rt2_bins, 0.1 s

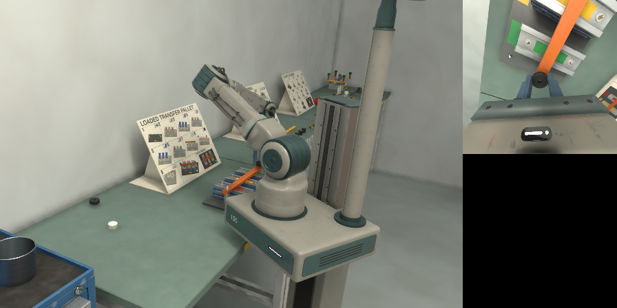R -194 -441 93, 1 1 -100, 86 -51 0, 31. Base. Camera 807 856 691, -52 -79 -33, -84 53 7

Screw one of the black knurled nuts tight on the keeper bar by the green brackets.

0 128 128 128 127 128 93 255 128 128 128
